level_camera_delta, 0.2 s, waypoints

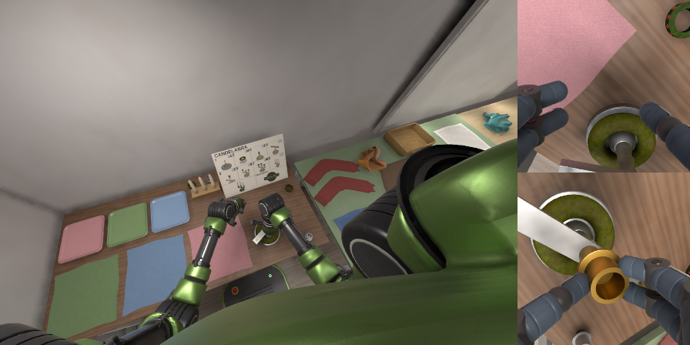R 47 891 268, 1 95 30, 2 -30 95, 21, tips 0 -18 144, 12 19 146, -12 20 146. L -105 905 311, 0 100 0, 54 0 84, 55, tips 0 37 145, 12 -36 146, -12 -35 146. Base. Head -20 58. Camera 1073, 0 85 53, 100 0 0

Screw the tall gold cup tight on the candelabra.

R499500501501530500485t500520491i500482493m500482493 L500500500500500500501t500500500i500500500m500500500 B500500500 E499500
